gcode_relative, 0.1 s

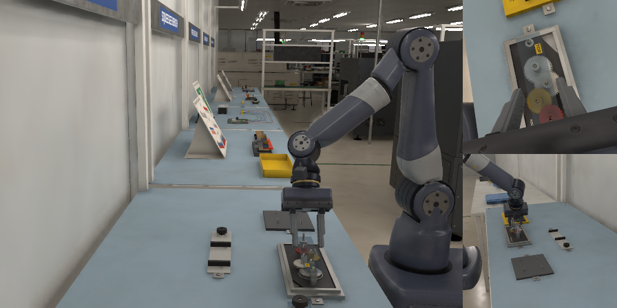R 357 166 73, -4 51 -86, 100 9 0, 46. Camera 454 1160 481, 8 -98 -21, -100 -8 2

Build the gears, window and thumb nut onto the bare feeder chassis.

G91 G1 X12.3 Y-12.2 Z9.8 A-2.2 B-0.8 C2.3 S46.3
